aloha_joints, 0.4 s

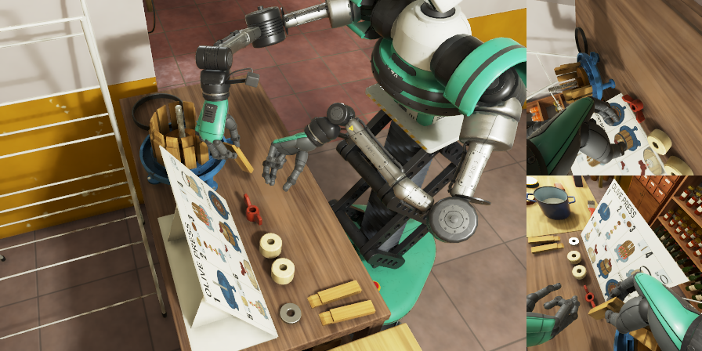R joints 78 24 -58 78 75 -89 21, 541 -35 209, -40 4 -91, 79 52 -33, 10, tips 15 33 124, 23 59 126, 6 58 126, -10 42 56, -22 42 51. L joints 49 34 -64 127 15 -85 -21, 460 49 135, 66 45 -61, -32 90 32, 37, tips 15 -21 125, 24 -73 126, 7 -73 125, -10 -40 66, -21 -39 60. Torso joints 270. Base. Camera 877 710 1018, -33 -59 -74, -88 47 2
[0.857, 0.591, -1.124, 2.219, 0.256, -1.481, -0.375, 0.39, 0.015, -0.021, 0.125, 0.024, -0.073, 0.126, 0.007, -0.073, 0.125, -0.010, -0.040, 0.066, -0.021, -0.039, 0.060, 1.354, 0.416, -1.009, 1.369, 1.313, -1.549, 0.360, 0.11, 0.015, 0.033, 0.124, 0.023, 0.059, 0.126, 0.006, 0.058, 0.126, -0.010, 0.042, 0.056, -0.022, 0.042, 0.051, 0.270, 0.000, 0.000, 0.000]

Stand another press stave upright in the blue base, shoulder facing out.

[0.749, 0.982, -0.878, 2.228, 0.877, -1.177, -0.614, 0.39, 0.015, -0.020, 0.125, 0.024, -0.073, 0.126, 0.007, -0.072, 0.125, -0.010, -0.040, 0.066, -0.021, -0.039, 0.060, 1.265, 0.735, -0.928, 1.709, 1.228, -1.477, 0.397, 0.00, 0.016, 0.041, 0.122, 0.023, 0.055, 0.124, 0.006, 0.054, 0.124, -0.010, 0.041, 0.057, -0.021, 0.042, 0.051, 0.270, 0.000, 0.000, 0.000]
